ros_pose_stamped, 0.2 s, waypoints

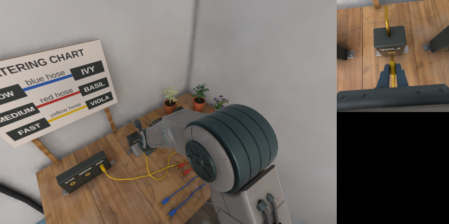R 178 598 924, 4 50 -87, 100 -8 0, 13. Base. Head 46 43. Camera -19 210 1549, 51 52 -68, 72 -70 0
pose: {position: {x: 0.1783, y: 0.5975, z: 0.9243}, orientation: {x: -0.710, y: -0.655, z: -0.190, w: 0.175}}
gripper: {position: 0.0134}
base: {forward: 0.0000, left: 0.0000, turn_left: 0.000}
head: {pan: 0.800, tilt: 0.750}

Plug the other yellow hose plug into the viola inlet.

pose: {position: {x: 0.1782, y: 0.6032, z: 0.9243}, orientation: {x: -0.707, y: -0.658, z: -0.190, w: 0.176}}
gripper: {position: 0.0003}
base: {forward: 0.0000, left: 0.0000, turn_left: 0.001}
head: {pan: 0.795, tilt: 0.750}
